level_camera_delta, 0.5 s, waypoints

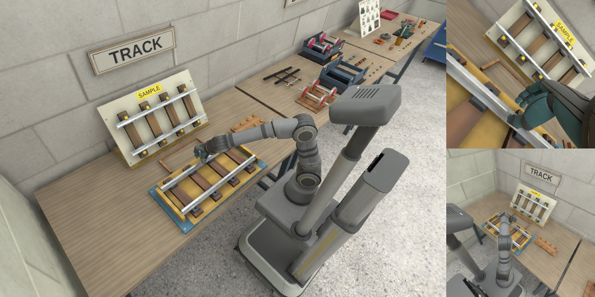R -66 890 743, -4 100 1, -66 -4 75, 26, tips 13 20 104, 17 59 106, 3 59 105. Base. Camera 969, 3 74 67, 100 -4 0

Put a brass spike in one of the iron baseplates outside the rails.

R501492500500500500502t500497501i500505501m500497498 B500500500
